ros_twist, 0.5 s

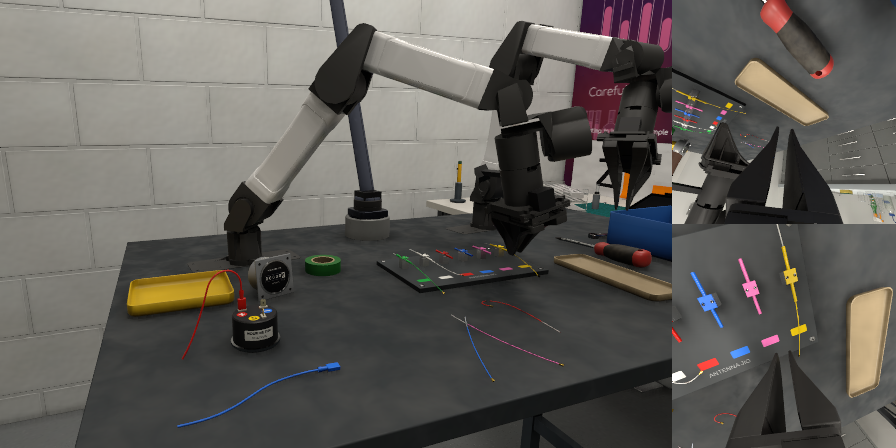R 344 76 48, 6 25 -97, 18 95 26, 12. L 398 269 115, 21 -47 -86, 92 38 1, 13. Camera 859 -524 252, -87 45 -22, 46 89 0

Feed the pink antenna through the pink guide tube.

right_twist: {linear: {x: 0.139, y: -0.167, z: -0.005}, angular: {x: -0.21, y: -0.08, z: 0.23}}
right_gripper: {position: 0.015}
left_twist: {linear: {x: 0.000, y: 0.000, z: 0.000}, angular: {x: 0.00, y: 0.00, z: 0.00}}
left_gripper: {position: 0.013}
